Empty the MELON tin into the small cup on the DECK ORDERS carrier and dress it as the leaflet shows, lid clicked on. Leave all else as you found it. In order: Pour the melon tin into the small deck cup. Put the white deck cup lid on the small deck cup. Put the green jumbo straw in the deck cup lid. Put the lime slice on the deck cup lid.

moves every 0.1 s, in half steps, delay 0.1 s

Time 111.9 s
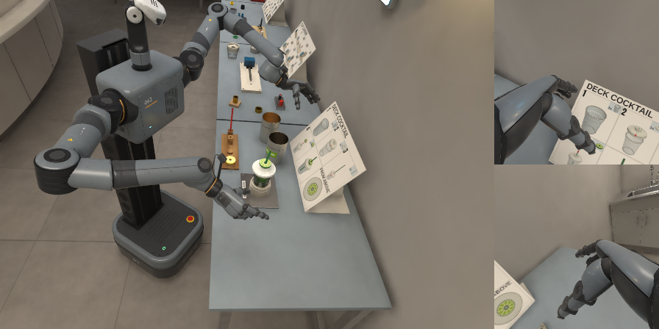C545 R528692393575558533541500409071t517487622i529605624m506544574r487540566e404639369 L586677528552558437423500436096t517513622i529394623m506393625r482393621e480623599

hold
hold
hold
hold
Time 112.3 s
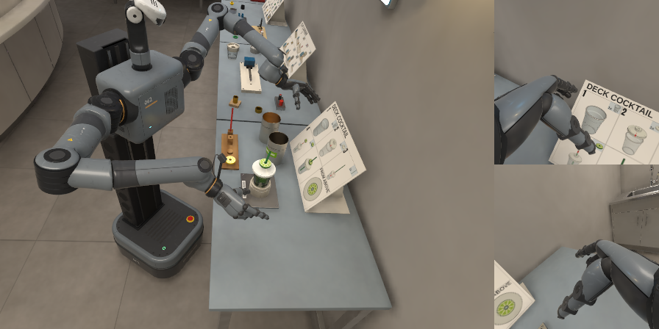C545 R528692393575558533541500409071t517487622i529605624m506544574r487540566e404639369 L586677528552558437423500436096t517513622i529394623m506393625r482393621e480623599

hold
hold
hold
hold
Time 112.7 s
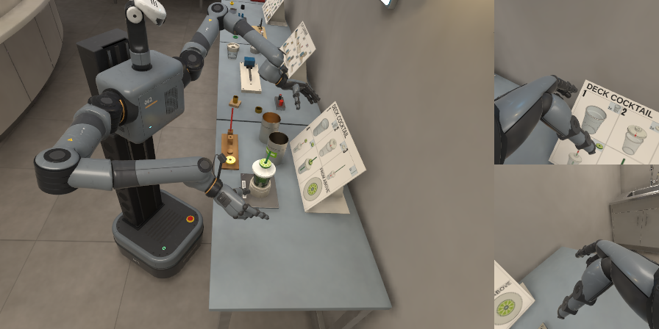C545 R528692393575558533541500409071t517487622i529605624m506544574r487540566e404639369 L586677528552558437423500436096t517513622i529394623m506393625r482393621e480623599

hold
hold
hold
hold
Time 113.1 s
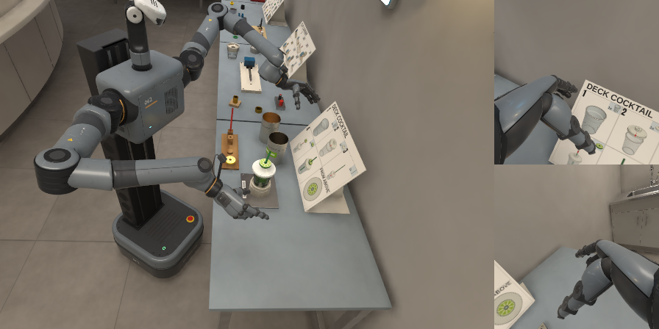C545 R528692393575558533541500409071t517487622i529605624m506544574r487540566e404639369 L586677528552558437423500436096t517513622i529394623m506393625r482393621e480623599

hold
hold
hold
hold
